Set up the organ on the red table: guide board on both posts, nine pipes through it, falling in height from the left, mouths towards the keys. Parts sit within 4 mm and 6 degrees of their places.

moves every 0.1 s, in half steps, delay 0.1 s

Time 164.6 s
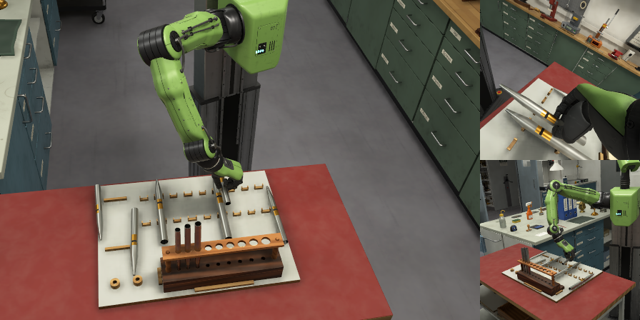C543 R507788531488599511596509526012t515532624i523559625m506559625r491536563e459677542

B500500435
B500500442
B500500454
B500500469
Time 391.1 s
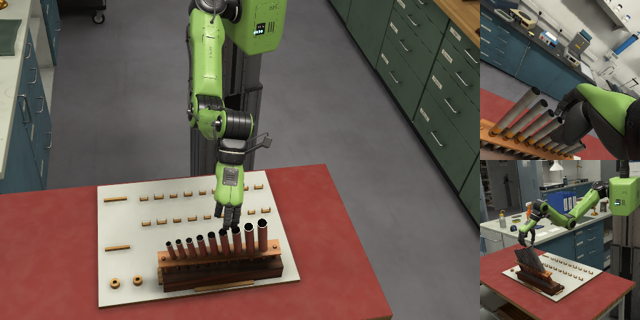C543 R510741460493600500498500400028t515525625i524568626m507569626r490540566e492730543

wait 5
R496502493
R492506485500498502500
R489510480
R487512481499500502500
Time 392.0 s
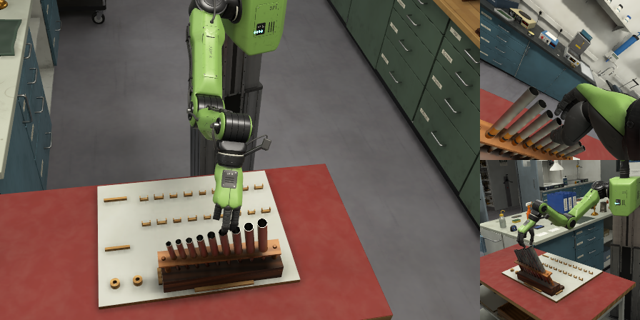C543 R509741458492600500498500400028t515525625i524568626m507569626r490540566e492729543

R488516485
R493520489
R497524497
R500526500
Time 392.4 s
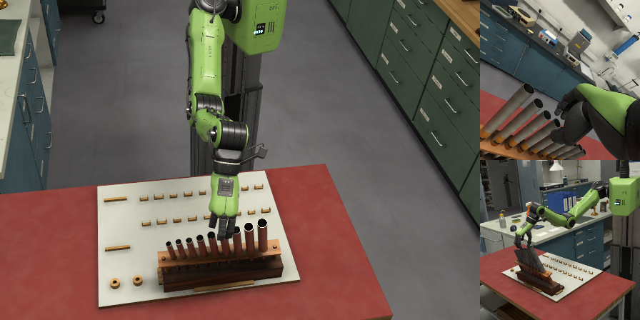C543 R507745455491600500498500400028t515525625i524568626m507569626r490540566e492728542

R500522500
R500514500
hold
hold
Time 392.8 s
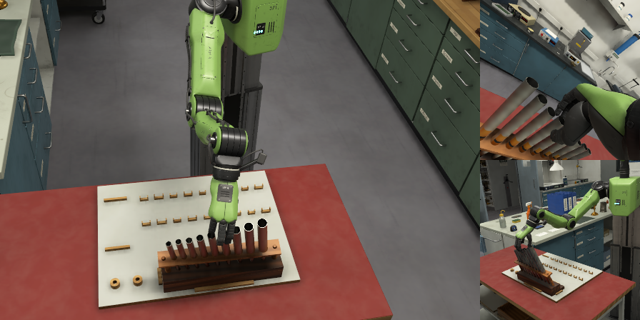C543 R507749455491600500498500400028t515525625i524568626m507569626r490540566e491730543

hold
Rt500506500i500494500m500494500
R500500500
Rt500506500i500494500m500494500
Rt500505500i500494500m500494500
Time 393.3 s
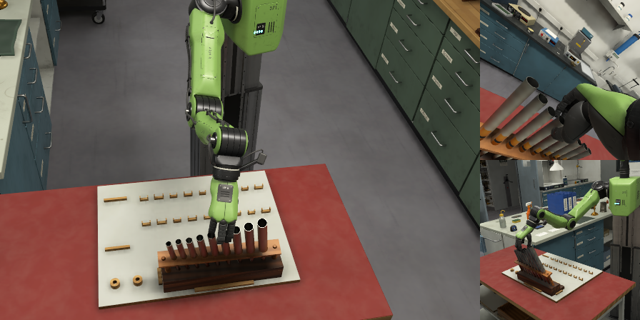C543 R507749455491600500498500400020t515529625i524564626m507564626r490540566e491730543

Rt500501500i500494500m500494500
Ri500493499m500499499
Ri500493499
Rt501506499i500497500m500498500
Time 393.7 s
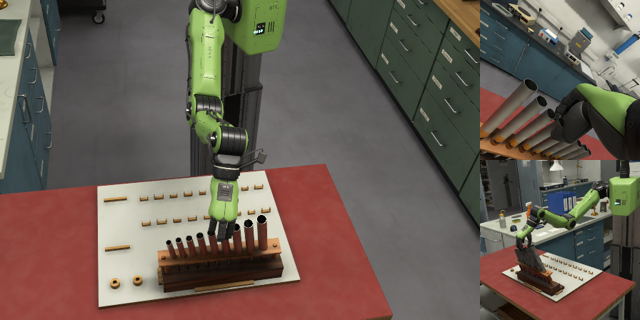C543 R507749455491600500498500400016t514527625i524556626m507560626r490540566e491730543

Rt501510498i499498499m499495499r500500499
Rt501511497i498497498r500500497
Ri498496498
Ri498495498m500495498r500500497
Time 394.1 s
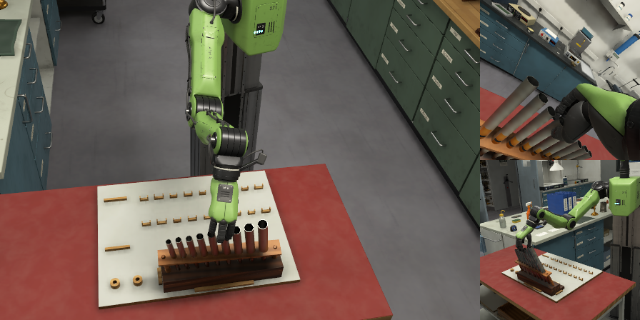C543 R507749455491600500498500400014t515529625i524557626m506559626r490540564e491730543

Rt501509498i499494498r500500497
hold
Rr500500497
Rt501510498r500501498
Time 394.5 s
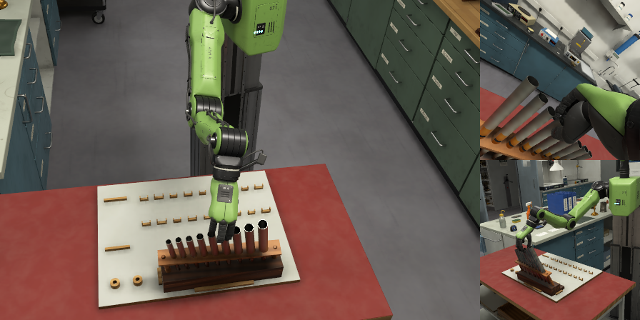C543 R507749455491600500498500400014t515529625i524557626m506559626r490540561e491730543

Rr500501498
hold
R498498500r499501498
hold
Rt501511497m500494497r500501499
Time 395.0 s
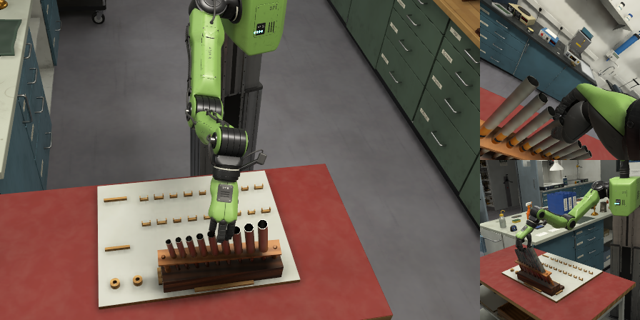C543 R506749455491600500498500400014t515529625i524557626m506559626r490542558e491730543

hold
Ri498494498r500500502
Rt500509498i499495498m500496498
hold
Rr500499501
Rt501509498
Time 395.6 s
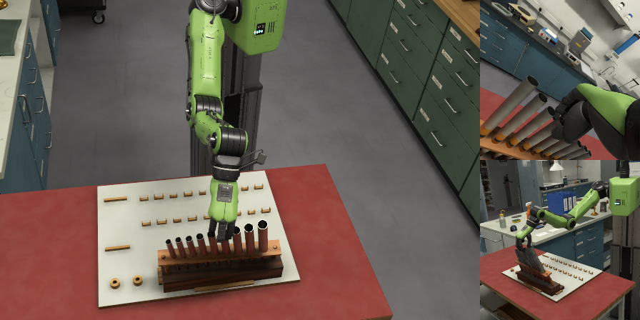C543 R506749455491600500498500400014t514529625i525557625m507559626r490542559e491730543

hold
Ri499496499r500499500
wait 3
R503498503500496502500
R504498509501492504500
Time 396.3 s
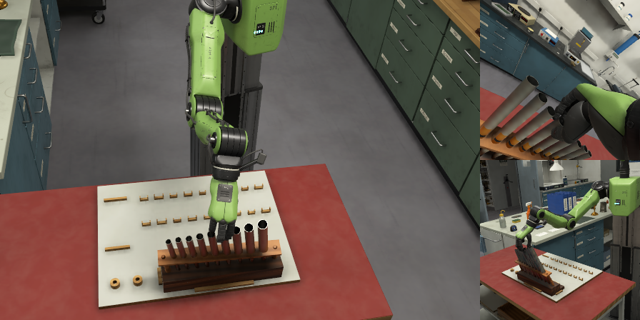C543 R506749455491600500498500400014t515529625i525557626m507559626r490540560e491730543

R505498511500490506500
R505500511500490506500
R505500511500490506500
R505498513500490506500
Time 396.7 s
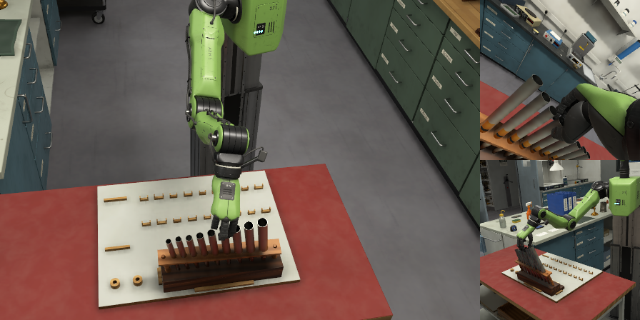C543 R507749456488599499504500400014t515529625i525557626m507559626r490540560e491732544

R505498513500490506500
R507498513500492506500
R507500513500492506500
R507500513500490506500
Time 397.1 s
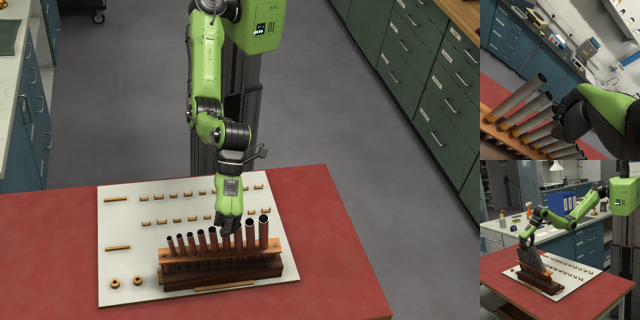C543 R508748459483598498511500401014t515529625i525557626m507559625r490540560e491734545

R505498513500490506500
R505500511500492506500
R505500511500492506500
R505500513500490506500
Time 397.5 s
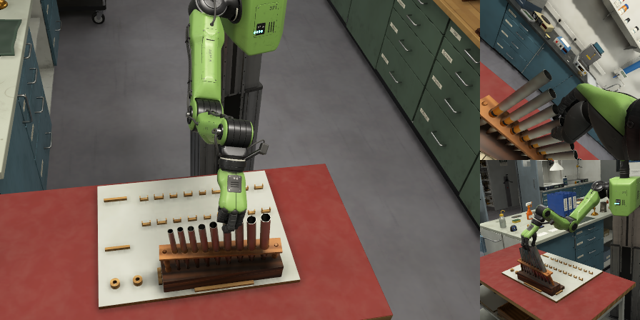C543 R509748461479598496518500402014t515529625i525557626m507559625r490540560e491736547

R507498513500490506500
R507498511500490506500
R505498511497492505500
R503498514497492505500
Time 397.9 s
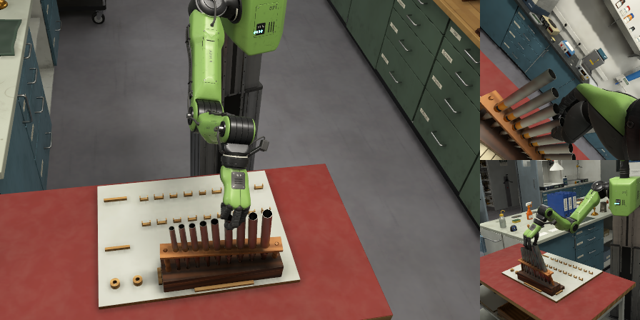C543 R510748463475597494525500403014t515529625i525557626m507559625r490540560e492737548

R503498514500490506500
R505498513500490506500
R507498511497490505500
R505498511497490505500
